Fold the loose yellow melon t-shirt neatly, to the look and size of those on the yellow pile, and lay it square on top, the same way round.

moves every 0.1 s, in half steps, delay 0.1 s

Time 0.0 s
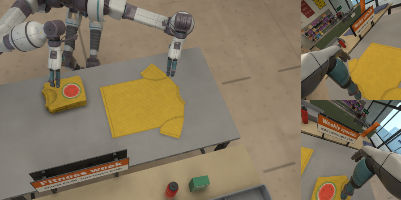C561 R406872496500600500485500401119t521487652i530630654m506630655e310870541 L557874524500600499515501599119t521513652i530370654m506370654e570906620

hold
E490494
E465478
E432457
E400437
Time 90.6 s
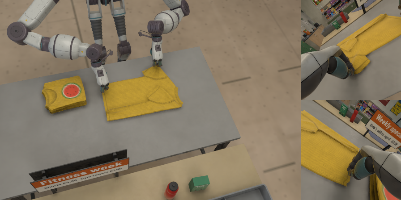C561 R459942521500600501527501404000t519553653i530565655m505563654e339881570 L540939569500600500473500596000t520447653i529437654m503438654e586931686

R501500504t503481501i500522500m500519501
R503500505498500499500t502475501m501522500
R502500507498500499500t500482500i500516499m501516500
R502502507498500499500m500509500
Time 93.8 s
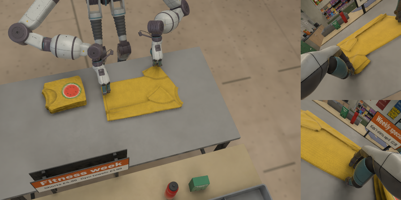C561 R461947524501600496528496404043t521526653i530590655m506590655e339885572 L540939570500600500473500596000t520447653i529437654m503438654e586931686

hold
Ri500498500m500499500
R501508496499500502500t500504500i500495500m500495500
R502508492501500502500i500494500
R503508490504502501500i500494500m500495500
R501506490t501504500i500494500m500495500
R500506492502500501500t501504500i500494500m500495500
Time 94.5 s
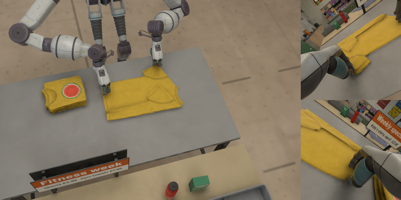C561 R461947523500600498527498404036t521528653i530584655m506585655e340885571 L540939570500600500473500596000t520447653i529437654m503438654e586931686

R500506492t501504500i500494500m500495500
R502506492t500504500i500494500m500495500
R502506492t500504500i500494500m500495500
R500506492t500504500i500494500m500495500
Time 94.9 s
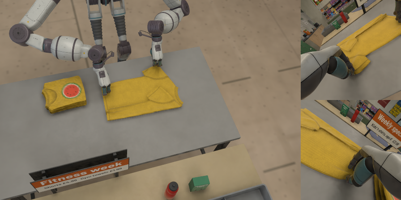C561 R462947522500600499527499404025t521532653i530577655m506578654e341885571 L540939570500600500473500596000t520447653i529437654m503438654e586931686

R500506492t500505500i500494500m500495500
R502506492t500505500i500494500m500495500
R502508492t500505500i500494500m500495500
Rt500505500i500494500m500495500
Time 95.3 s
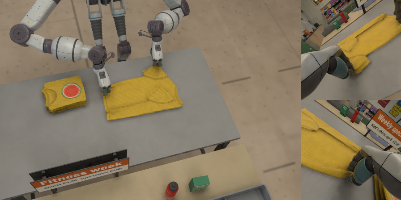C561 R462947520500600499527499404013t521537653i530569655m506572654e341885570 L540939570500600500473500596000t520447653i529437654m503438654e586931686

R499506498t500505500i500494499m500495500
Rt500505500i500494499m500495500
Rt500505500m500495500
R500508500t500506500m500495500
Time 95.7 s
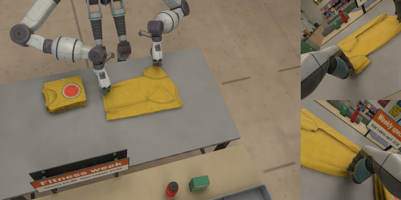C561 R462947519500600499527499404003t522541653i530563655m506566654e342885570 L540939570500600500473500596000t520447653i529437654m503438654e586931686

Rt500506498i500496498m500498499
Rt502520494i499486495m501494497
Rt504532487i498478490m501490494
R498506499t504537484i498475488m501488494
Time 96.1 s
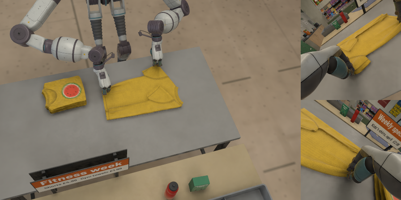C561 R462947519500600499527499404000t521543654i530563655m506563654e342885570 L540939570500600500473500596000t520447653i529437654m503438654e586931686

Ri498475488
hold
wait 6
R499504498 L502496494
R499502498501500502500 L501492488502500501500
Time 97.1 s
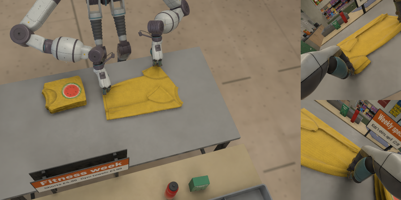C561 R462947519500600499527499404000t520544653i530562655m505561654e342885570 L540939570500600500473500596000t520447653i529437654m503438654e586931686

R499500498503500503500 L503488484504500501500
R499498498504500501500 L505488483504500501500
R499496498504500501500 L505486483504500501500
R499494498504500501500t505537484 L505486483504500501500
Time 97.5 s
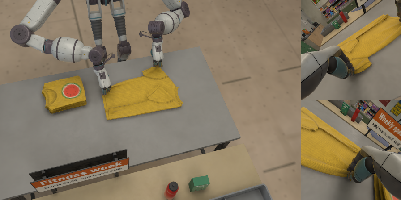C561 R462947519499600501527501404000t520544653i530562655m505561654e342885569 L540937567500600502473498596000t520447653i529437654m503438654e586931681

R501492498506500502500 L506484481504500501500
R501494498506500502500 L504484480504500501500
R501494498506500502500 L504482478504500501500
R501492498506500502500 L504482478506500502500
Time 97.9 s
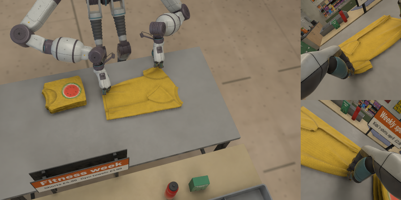C561 R462945519498600504527505404000t520545653i530562655m505561654e343884568 L541933563499600505473495596000t520447653i529437654m503438654e585931674

R501492496506500502500 L507480477506500502500
R501492496506500502500 L507480475504500501500
R499494496506500502500 L507480475504500501500
R499492496506500502500 L507476475506500502500
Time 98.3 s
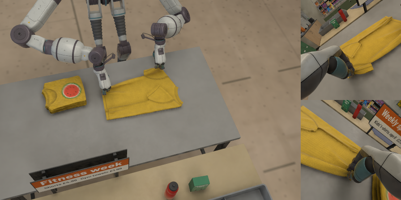C561 R462944518497600509527509404000t520545653i530562655m505561654e344883567 L542929558498600509473491596000t520447653i529437654m503438654e585930666

R499492496508500502500 L506474473508500502500
R501490496508500502500 L506474471508500502500
R502492494508500502500 L506474471508500502500e506480452
R500494494508500502500 L506472471508500502500e520466452
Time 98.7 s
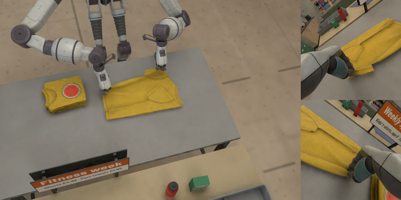C561 R462942518496599514527514405000t520545653i530562655m505561654e345882565 L544924553496599514473486595000t520447653i529437654m503438654e585928655

R500492494510500503500 L509472469508500502500e532454453
R502492494510500503500 L509472467508500502500e536450454
R502492492508500502500 L509474467507500504500e534448456
R502494492508500502500 L508476467509500505500e531448459
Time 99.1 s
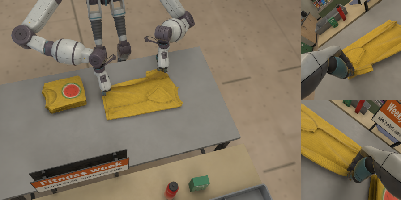C561 R462940517494598520527521406000t520545653i530562655m505561654e347880563 L545918546495598520474480594000t520447653i529437654m503438654e590919645

R502494492510500503500 L508480467510500503500e528446460
R500494492510500503500 L510482465508500502500e525448464
R501496490510500503500 L510490465509500505500e522452467
R501496490510500503500 L508492465509500505500e520452466
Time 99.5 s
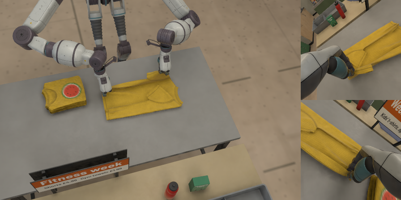C561 R462939515492596526526528407000t520545653i530562655m505561654e350879561 L547913539493596527474472593000t520447653i529437654m503438654e596907636

R503496488512500503500 L510498465510498503500e520452468
R503498490512500503500 L509502467510498503500e514458473
L506502479e508474486
hold
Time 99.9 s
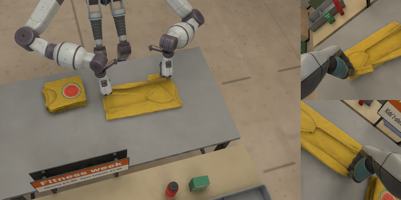C561 R463938513490593534525536410000t520545653i530562655m505561654e353879559 L549913532491593535474464590000t520447653i529437654m503438654e600897629

hold
hold
hold
hold
